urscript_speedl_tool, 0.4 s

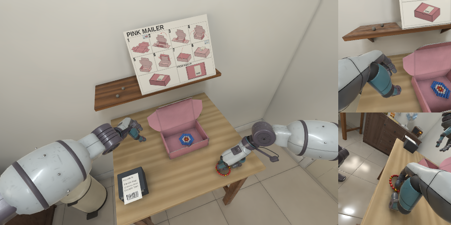R 222 773 337, 0 100 -1, -99 -1 -17, 11, tips 24 35 133, 26 80 134, 8 54 93. L -206 601 455, 39 90 19, 43 0 -90, 46, tips 22 -24 153, 30 -91 155, 6 -91 154. Base. Camera 1551, -8 71 70, 99 11 0

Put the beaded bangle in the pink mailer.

speedl(in_tool([0.001, 0.001, 0.001, 0.00, 0.00, 0.00]), a=5) # right
rq_move(244) # right
set_thumb([0.001, 0.013, 0.000]) # right
set_index([0.001, -0.007, 0.000]) # right
set_middle([0.000, 0.000, 0.000]) # right
speedl(in_tool([0.000, 0.000, 0.000, 0.00, 0.00, 0.00]), a=5) # left
rq_move(155) # left
set_thumb([0.000, 0.000, 0.000]) # left
set_index([0.000, 0.000, 0.000]) # left
set_middle([0.000, 0.000, 0.000]) # left
set_base([0.000, 0.000, 0.000])
